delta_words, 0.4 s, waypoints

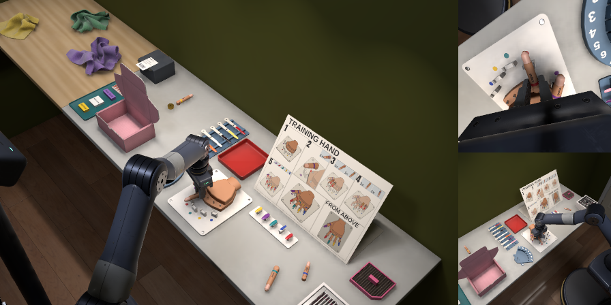R -110 1405 1168, 1 100 0, -50 0 87, 19. Base. Camera 1444, -1 72 70, 100 1 0

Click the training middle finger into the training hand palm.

R right 12 up 32 near 16 ccw 2 open 14
